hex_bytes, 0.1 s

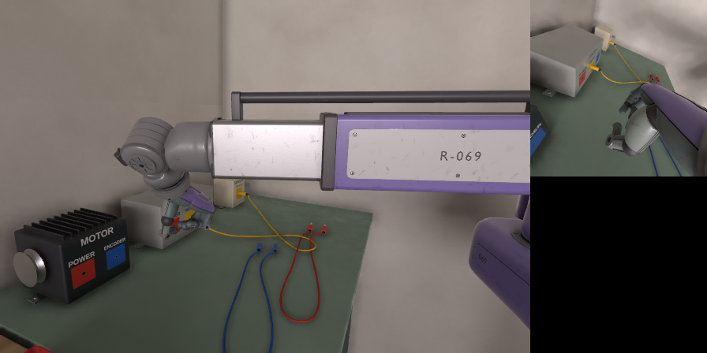R -163 254 564, -24 96 12, 55 4 83, 5, tips 18 31 103, 18 65 104, 6 35 85, -9 31 77, -18 32 69. Base. Camera 348, 1 22 97, 100 -3 0

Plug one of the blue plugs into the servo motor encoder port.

7B88FA7DA7EF83C9A5E8A800800800800800800800800800800800800800800800800800800
